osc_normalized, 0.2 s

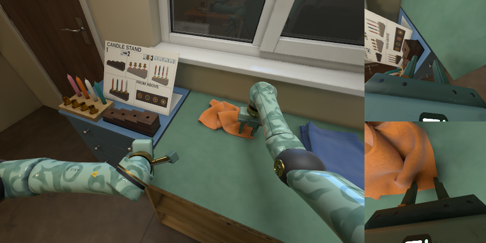R 628 -289 779, 0 -1 -100, -30 -96 1, 42. L 472 106 875, 78 0 -63, -63 -1 -78, 40. Base. Head 0 46. Camera 169 0 1321, 70 0 -72, 0 -100 0

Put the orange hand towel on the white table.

[0.001, -0.001, -0.002, 0.000, 0.000, 0.000, 0.27, 0.000, 0.000, 0.000, 0.000, 0.000, 0.000, 0.27, 0.000, 0.000, 0.000, 0.000, 0.000]
